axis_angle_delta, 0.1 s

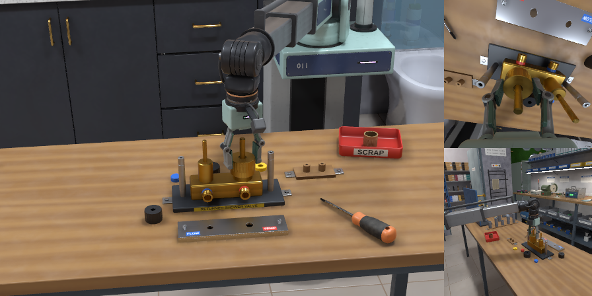R 831 -327 94, 0 0 -100, 28 -96 0, 53. Base. Camera 2130 -461 798, -89 6 -46, 8 100 -2

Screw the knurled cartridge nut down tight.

position: 0.0 0.0 0.0; rotation: 0.19 0.11 0.97 0.1; gripper: 6.3
base: 0.0 0.0 0.0
